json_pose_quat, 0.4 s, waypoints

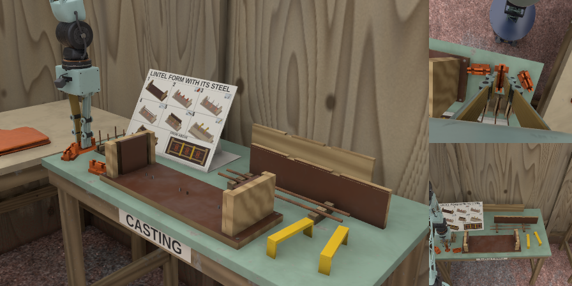R 490 -23 945, 0 0 -100, -8 100 0, 18. Base. Camera -268 -1282 1462, 70 63 -35, 67 -74 2
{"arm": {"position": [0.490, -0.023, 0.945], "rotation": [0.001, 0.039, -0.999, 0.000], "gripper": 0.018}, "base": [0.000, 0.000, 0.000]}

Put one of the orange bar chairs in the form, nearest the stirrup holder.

{"arm": {"position": [0.505, -0.081, 1.022], "rotation": [0.000, 0.029, -1.000, -0.001], "gripper": 0.011}}
